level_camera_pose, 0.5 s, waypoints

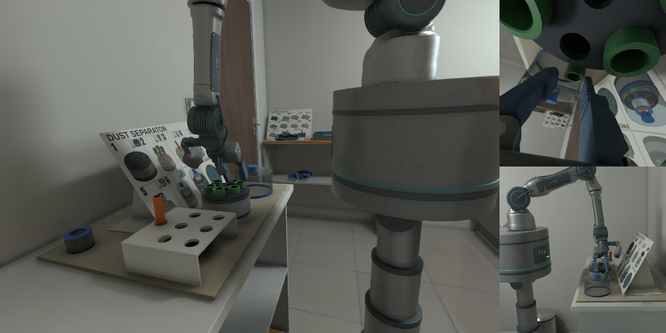R -80 224 791, 13 79 61, -98 0 20, 41. Base. Camera 1177, -1 23 97, 100 6 0
R480556448513579561402500520041 B500500500

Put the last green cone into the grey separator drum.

R480557448512578561402501519041
